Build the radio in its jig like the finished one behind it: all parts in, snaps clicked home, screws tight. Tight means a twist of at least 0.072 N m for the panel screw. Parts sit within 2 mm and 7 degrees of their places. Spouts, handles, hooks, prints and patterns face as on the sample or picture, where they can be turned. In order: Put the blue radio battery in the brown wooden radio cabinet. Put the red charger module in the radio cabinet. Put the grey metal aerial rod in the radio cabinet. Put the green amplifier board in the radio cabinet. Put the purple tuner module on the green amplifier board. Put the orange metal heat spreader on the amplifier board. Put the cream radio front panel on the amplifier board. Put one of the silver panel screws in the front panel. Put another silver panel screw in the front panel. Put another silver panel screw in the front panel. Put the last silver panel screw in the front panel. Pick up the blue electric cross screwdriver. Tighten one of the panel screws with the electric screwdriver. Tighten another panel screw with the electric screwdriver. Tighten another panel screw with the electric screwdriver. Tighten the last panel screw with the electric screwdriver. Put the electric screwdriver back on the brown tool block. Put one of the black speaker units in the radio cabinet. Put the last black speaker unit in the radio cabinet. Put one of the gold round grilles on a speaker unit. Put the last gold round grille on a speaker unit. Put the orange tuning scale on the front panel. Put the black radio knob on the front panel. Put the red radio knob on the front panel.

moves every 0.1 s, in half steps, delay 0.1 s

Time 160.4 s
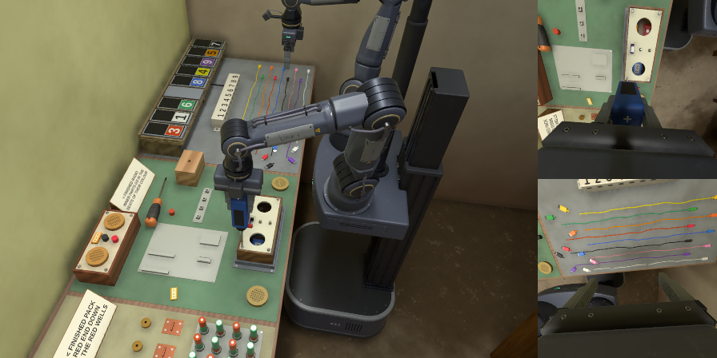C546 R523701595500600500517500599110e599629580 L486706422500600499599499484042e561630430

hold
hold
hold
hold
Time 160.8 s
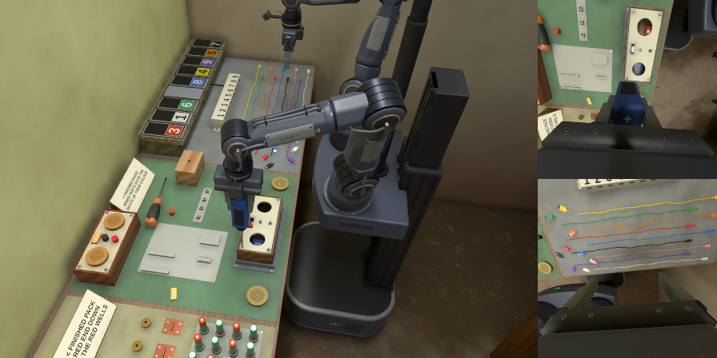C546 R523701595500600500517500599110e599629580 L486706421500600499599499485042e561630430

hold
hold
hold
L502508502500498500500
L502504502500494500500
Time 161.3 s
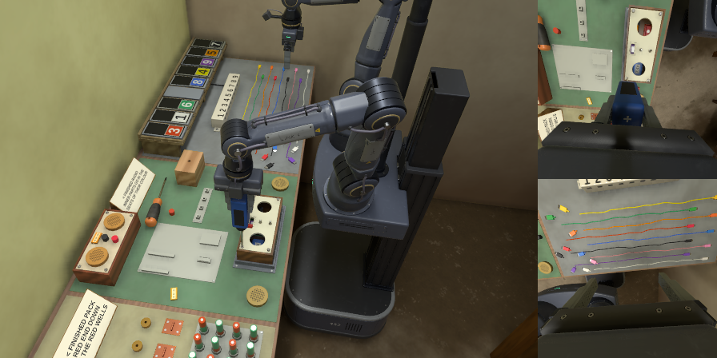C546 R523701595500600500517500599110e599629580 L486706422500600499599499485042e561630430

L502496500
L502486500502498500500
L502480500
L502480502
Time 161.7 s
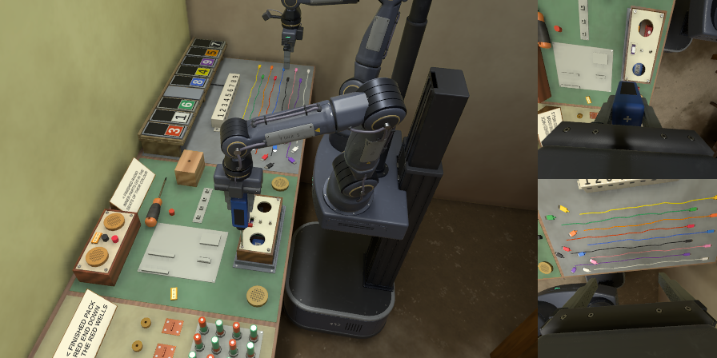C546 R523701595500600500517500599110e599630580 L486705422501600499599499488042e562630430

hold
hold
hold
L503496510
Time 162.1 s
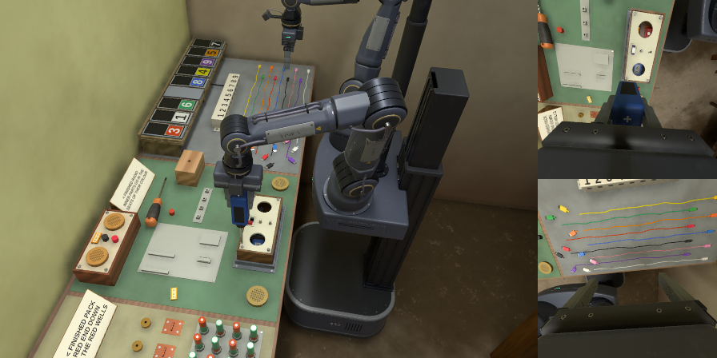C546 R523701595500600500517500599110e599629580 L486704422500600500599499487042e562630430

L506494525
L510492547
L514490568500502500500
L514488584
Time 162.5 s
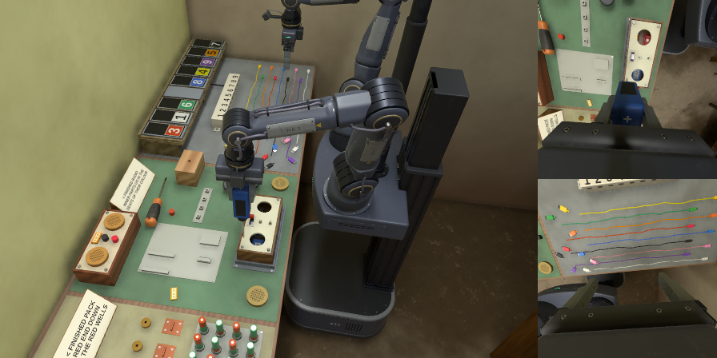C546 R523701595500600500517500599110e599629580 L487703431501600499599499487042e564630431

L517488594500504500500
L517490598
L517492600
L517496594502502500500
